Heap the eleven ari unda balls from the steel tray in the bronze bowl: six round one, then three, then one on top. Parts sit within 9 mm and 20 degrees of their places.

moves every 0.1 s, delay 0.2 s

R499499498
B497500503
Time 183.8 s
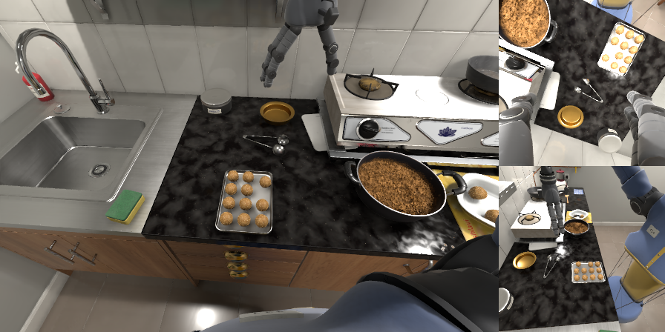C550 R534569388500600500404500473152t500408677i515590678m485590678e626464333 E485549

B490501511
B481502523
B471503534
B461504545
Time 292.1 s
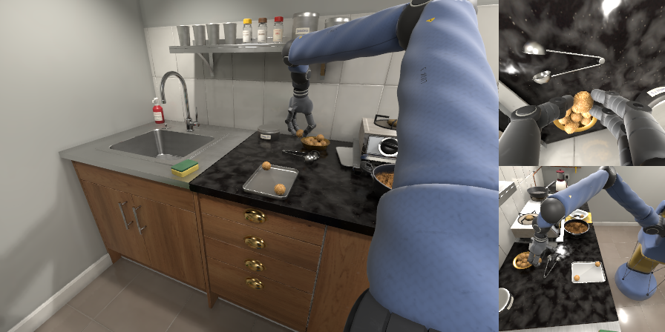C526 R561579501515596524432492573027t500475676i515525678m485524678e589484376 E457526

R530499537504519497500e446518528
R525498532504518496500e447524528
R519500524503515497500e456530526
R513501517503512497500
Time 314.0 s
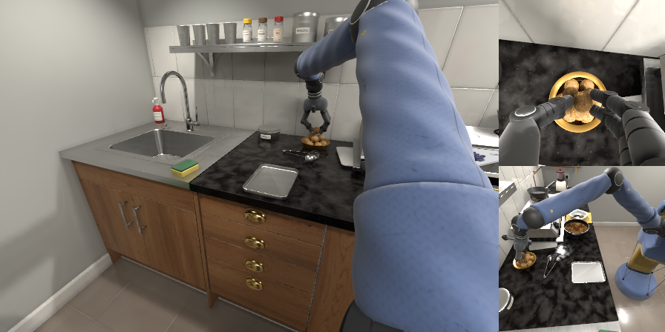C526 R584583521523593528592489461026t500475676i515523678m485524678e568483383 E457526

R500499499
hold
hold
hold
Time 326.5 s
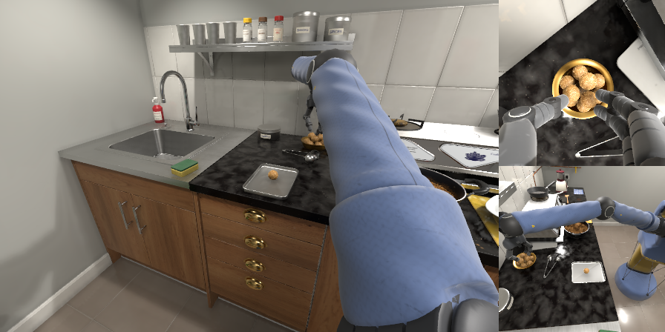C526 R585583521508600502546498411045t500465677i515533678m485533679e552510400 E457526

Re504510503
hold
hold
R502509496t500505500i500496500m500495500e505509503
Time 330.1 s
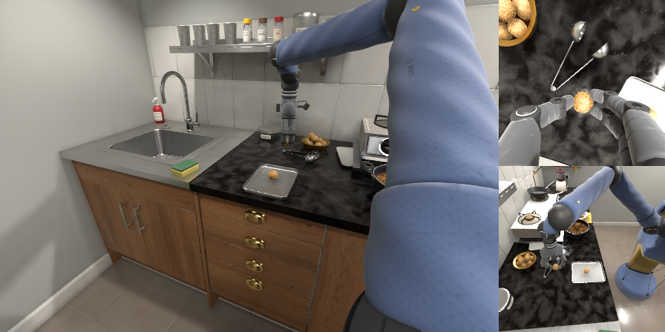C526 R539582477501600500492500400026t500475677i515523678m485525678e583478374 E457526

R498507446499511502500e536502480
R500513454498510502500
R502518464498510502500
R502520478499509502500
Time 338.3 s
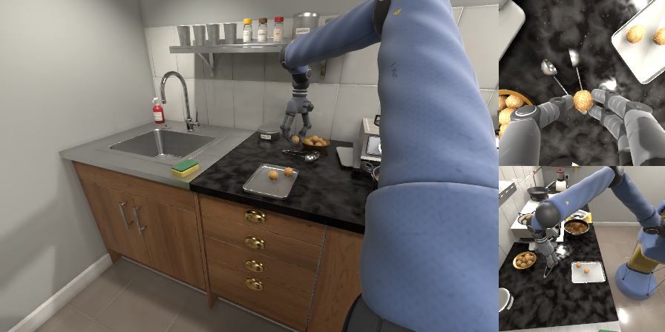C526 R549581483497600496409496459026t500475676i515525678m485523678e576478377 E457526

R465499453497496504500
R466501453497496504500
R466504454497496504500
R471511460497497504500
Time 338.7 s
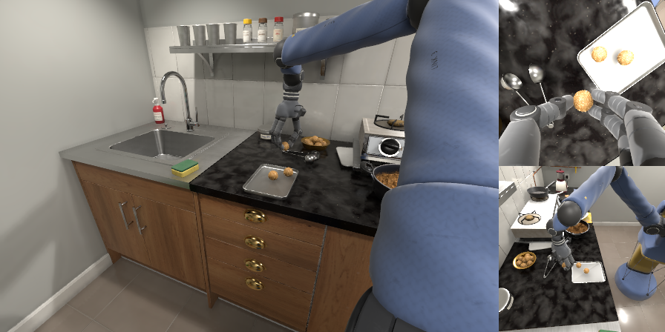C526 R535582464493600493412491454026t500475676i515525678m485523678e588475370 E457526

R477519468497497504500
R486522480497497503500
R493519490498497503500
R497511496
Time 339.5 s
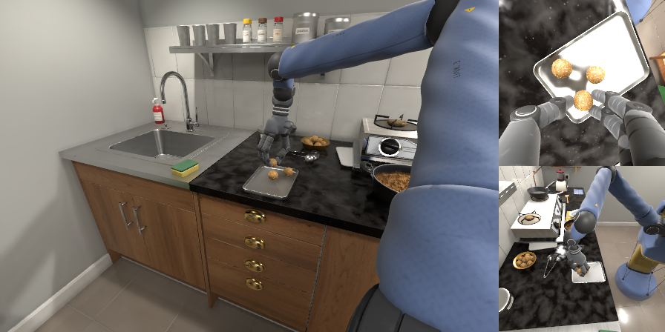C526 R523592448488598488416483448026t500475676i515525678m485523678e599482370 E457526

R499510498496500503500
R499512499
R498509499499500501500
R498505497
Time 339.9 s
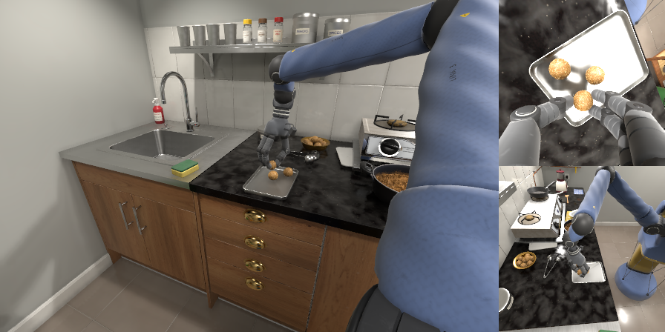C526 R522595448485598484417479449026t500475676i515525678m485523678e599484371 E457526

R500503497
hold
hold
hold
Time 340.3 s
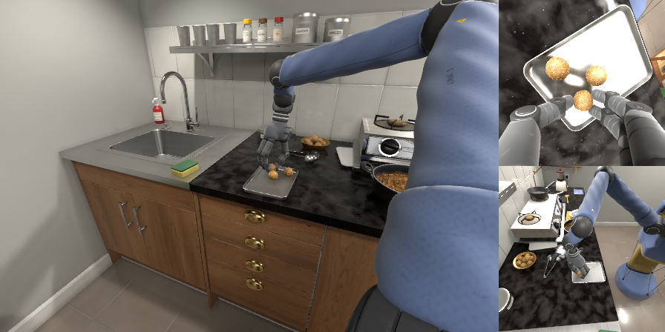C526 R522598448485597484417478449026t500475676i515525678m485523678e599486372 E457526

R500499499t500506499i500495499m500496499
R500500499t500502500i500498500m500498500
Rt500499500i500501500m500501500
Rt500498500i500502500m500502500
R500497499t500497500i500503500m500503500
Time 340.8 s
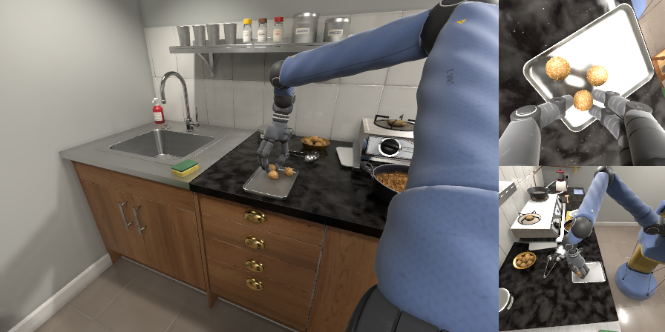C526 R522598448485597484417478449028t500474677i515526678m485523678e600486372 E457526

R500495499t500496500i500504500m500504500
R500488498t500489500i500511500m500513500
R500481499501499500500t500482500i500519500m500520500
R504472505502496498500t500484500i500515500m500518500
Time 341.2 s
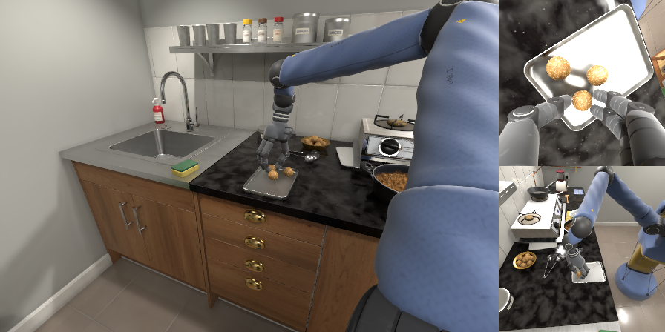C526 R522597448485597484417478449036t500470677i515530678m485527678e599486372 E457526

R509468513504492495500t500490499
R517472527505490493500
R525482538506490493500
R531492545506490494500
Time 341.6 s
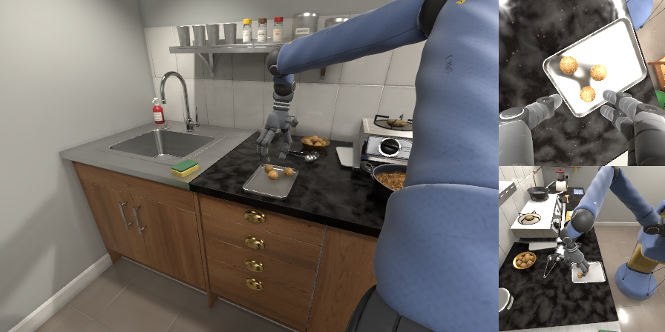C526 R525587452490599487420484442071t500453677i515546678m485546678e594478370 E457526

R532497546506490494500
R532498545507490494500
R532498545508490494500
R532497545508490495500
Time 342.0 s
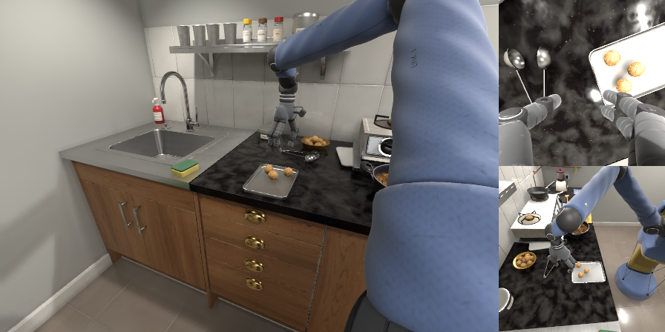C526 R537584471499600493429494430073t500452676i515546678m485547678e580473372 E457526

R532498545508491495500
R532499545508490495500
R533499545509490495500
R532501545509490495500
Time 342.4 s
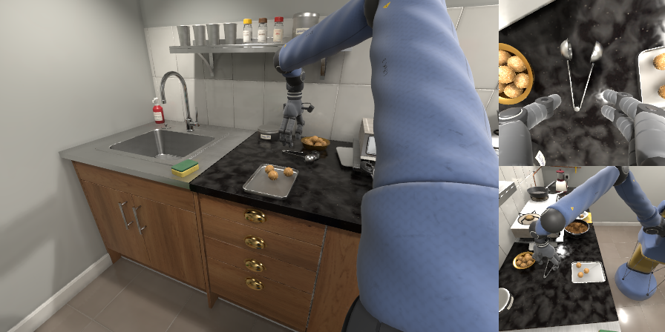C526 R551584491506600503439506421073t500452676i515546678m485547678e571475376 E457526

R532504543509490496500
R526511536509490496500
R520517526509491497500
R512518513508492497500
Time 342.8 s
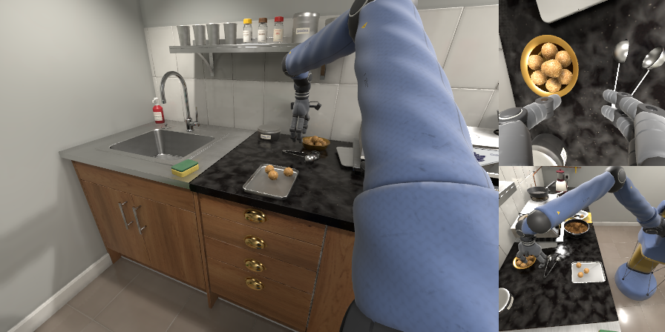C526 R564586510510599514452517414073t500452676i515546678m485547678e566481382 E457526

R506514504507493498500
R501506499
hold
R499500499
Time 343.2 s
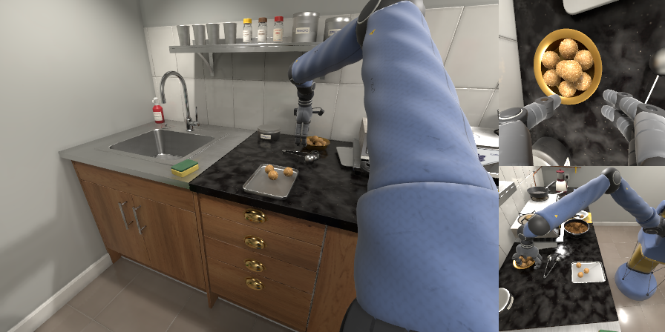C526 R568592516511596524462527411073t500452676i515546678m485547678e571484383 E457526

hold
hold
R496503498
R493508499
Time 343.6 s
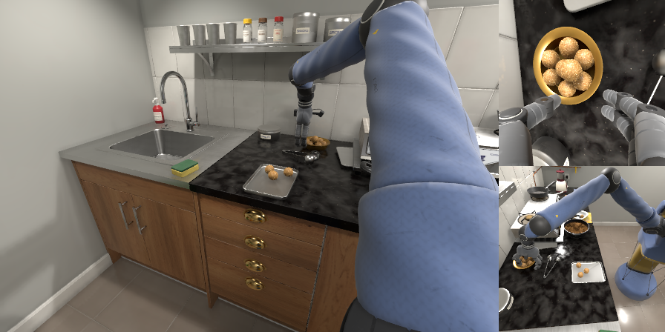C526 R568593516511596525462527412073t500452676i515546678m485547678e573484383 E457526

R495510499
R499507499
R502503497
R504499496
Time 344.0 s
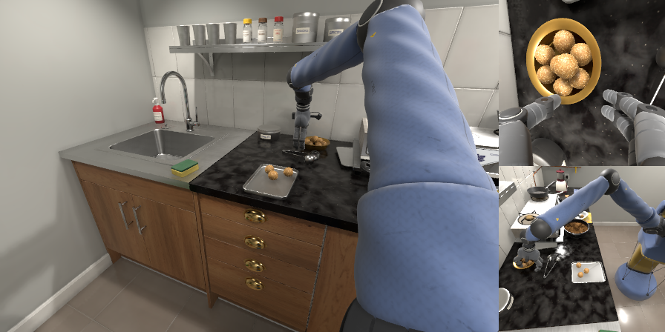C526 R566597516511596525462527411073t500452676i515546678m485547678e572486384 E457526

R505498496
R506497497
R506497497
R505497496t500500501
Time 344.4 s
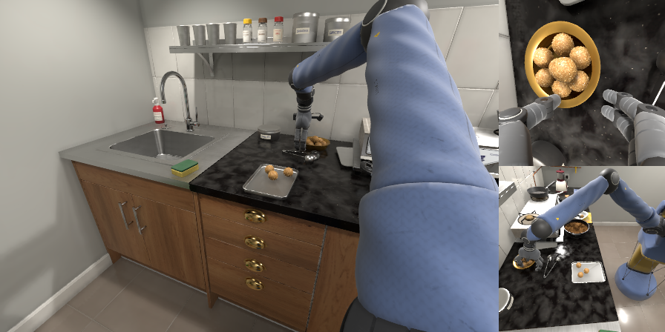C526 R568597515511596525462528412073t500451676i515546678m485547678e574486383 E457526

R505497496
R505497496
R506497496t500501500
R505497497
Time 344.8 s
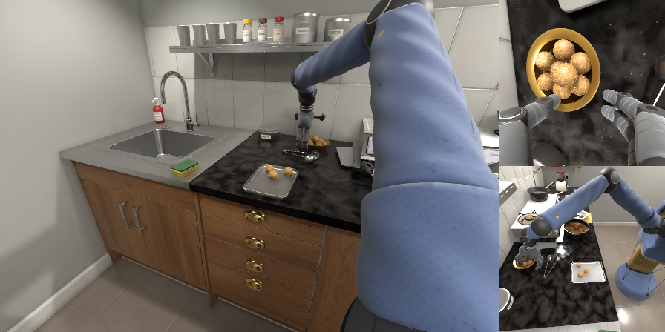C526 R570597515511596525463528412073t500451677i515546678m485547678e576485382 E457526

R504498498
hold
hold
R500498498
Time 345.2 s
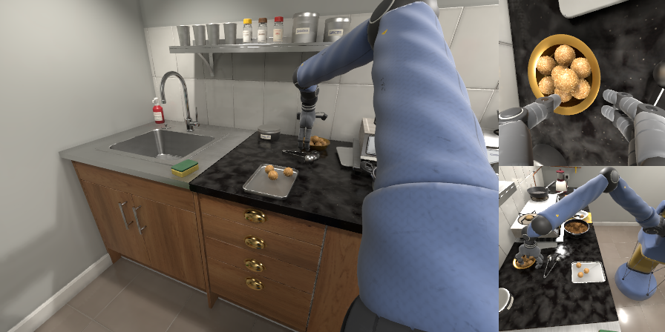C526 R571596514511596525462528412073t500452677i515546678m485547678e577485382 E457526

hold
R502498497
R504498496
R506498496
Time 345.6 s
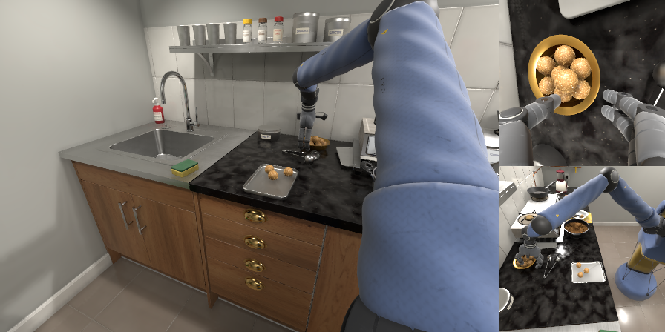C526 R571596514511596525462528412073t500452677i515546678m485547678e577485382 E457526

R506499496
R504499497
hold
Rt500501500
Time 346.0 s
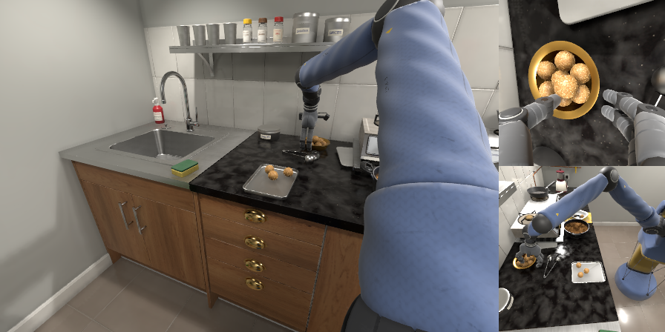C526 R574596513511596525462528412073t500451677i515546678m485547678e579484381 E457526

Rt500501499
hold
R500499499
hold
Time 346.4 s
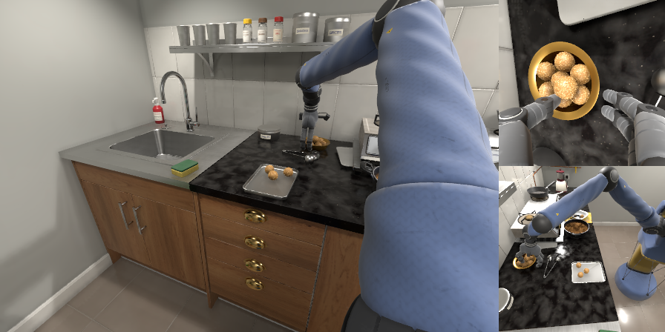C526 R574596513511596525462528412073t500451676i515546678m485547678e579484381 E457526

R501499498
R502499498
R504500498
R504500498t500501501
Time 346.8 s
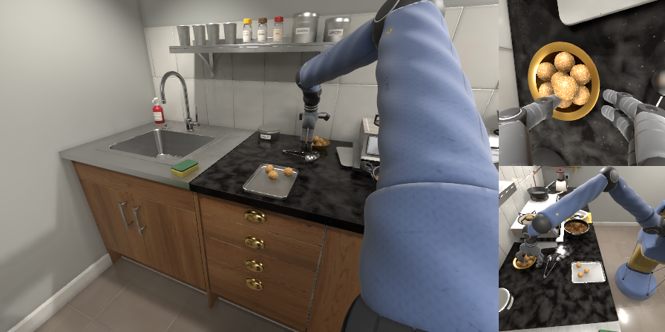C526 R574597513511596525462528412073t500451676i515546678m485547678e579484381 E457526

hold
hold
R500497498
R500494499
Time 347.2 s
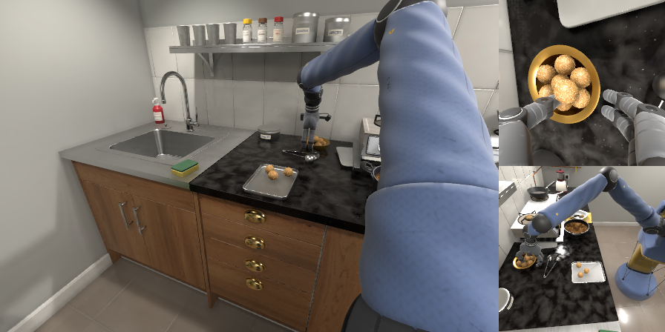C526 R575597513511596525462528412073t500452677i515546678m485547678e580485381 E457526

R495493501
R489493502
R484496504t500499500
R484500504
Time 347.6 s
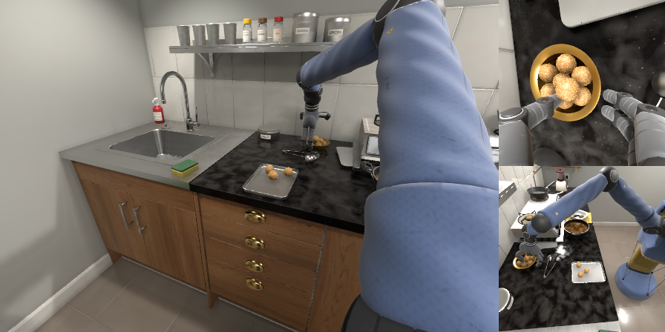C526 R574596513511596525462527412072t500452677i515546678m485547678e579484381 E457526

R489502502
hold
hold
hold
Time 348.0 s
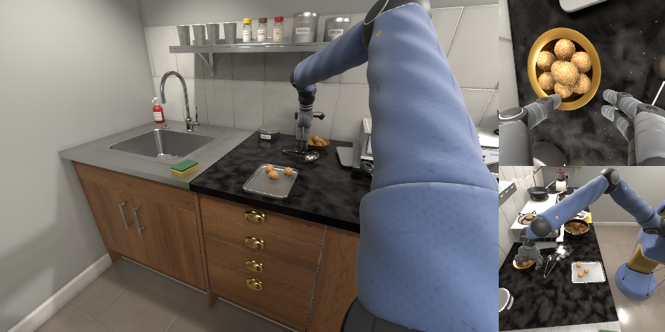C526 R569596515511596525462527412073t500452677i515546678m485547678e575485382 E457526

R502498497500492500500
R505499496500484500500
R508500495500480500500
R509500496500481500500
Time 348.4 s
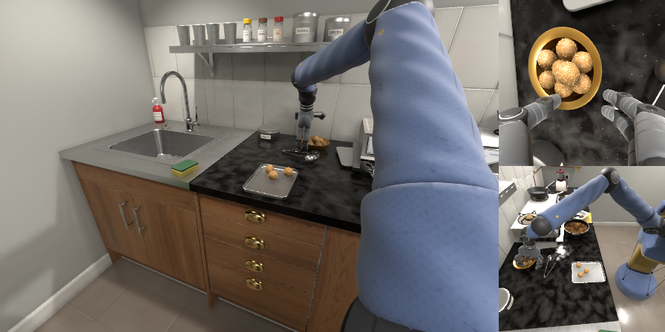C526 R569596515509596526469527409073t500452677i515546678m485547678e575485382 E457526

R507500497500488500500
R505500497
R503498497
R503497497
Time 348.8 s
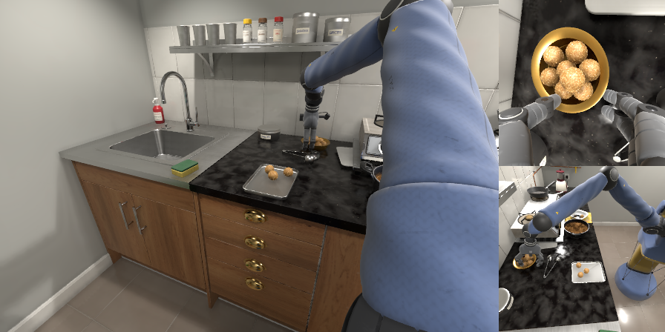C526 R572597514504596527489527404073t500452677i515546678m485547678e581483379 E457526

R504497497
R505497497
hold
R501498498500500500500t500502500
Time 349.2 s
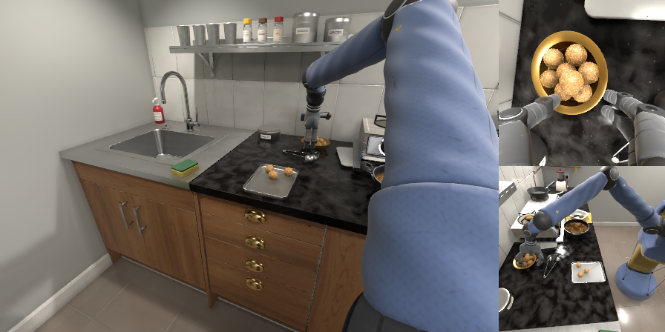C526 R573597513503596527489527404074t500450677i515546678m485547678e582483379 E457526

hold
hold
R502498498
R503498498
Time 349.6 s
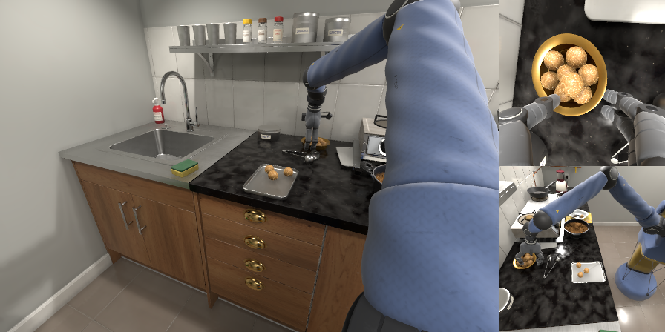C526 R574596513503596527490528404074t500450677i515546678m485547678e583483378 E457526

R503497498
R501496499t500503500
R498495499
R496495500t500502499
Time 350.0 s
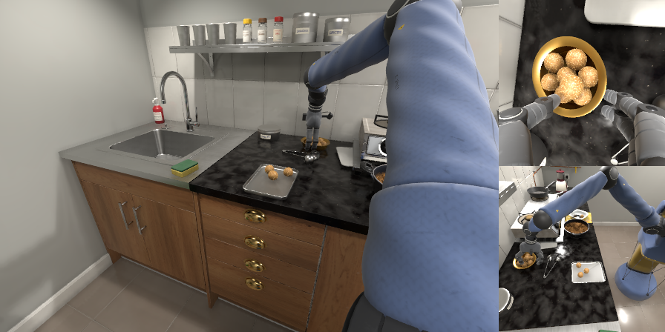C526 R575596513503596527489528404073t500451677i515546678m485547678e583483378 E457526

R493496500
R491497500t500499500
R493498500
hold
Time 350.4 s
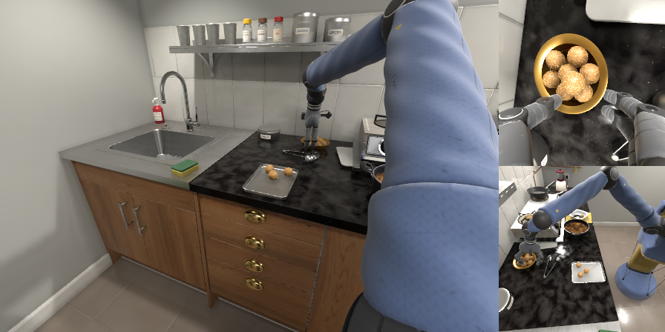C526 R573595514503596527489527404071t500453676i515546678m485547678e582483378 E457526

Rt500499500
hold
hold
R499501499
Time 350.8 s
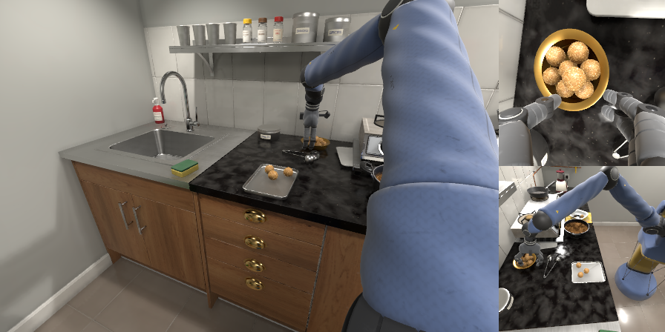C526 R572595514503596527489527404072t500452676i515546678m485547678e581483379 E457526

R499503499
R501504498
R503501497
R504498497
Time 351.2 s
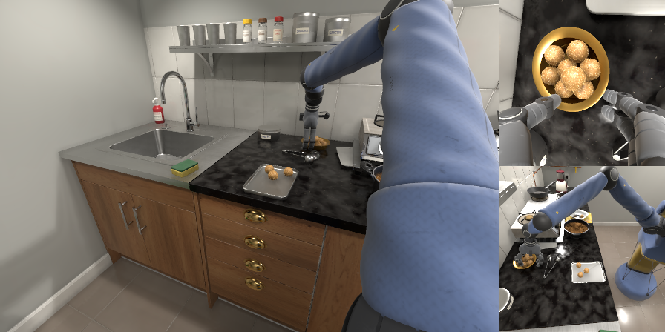C526 R572597514503596527489527404073t500452676i515546678m485547678e581483379 E457526

R505496497
R505496497
R505497497
hold
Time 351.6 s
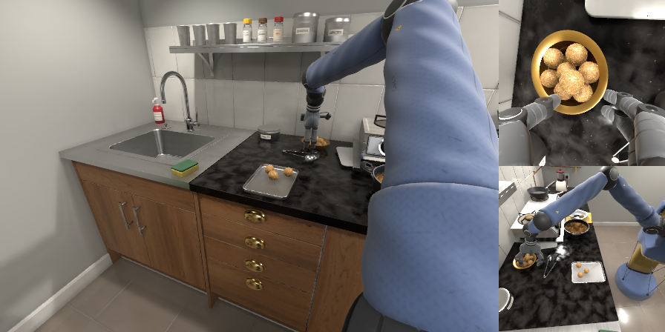C526 R573597513503596527490528404073t500451676i515546678m485547678e582483379 E457526

R501498498
hold
Rt500501501
hold
R501498499t500502501
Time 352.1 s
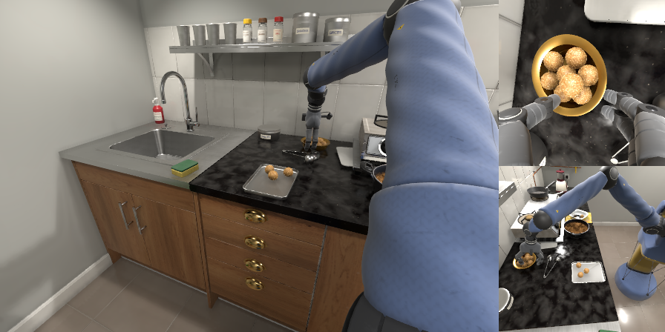C526 R574596513503596527490528404074t500451676i515546678m485547678e583483378 E457526

R502498498t500502500
R502498498
Rt500502499
R498498499
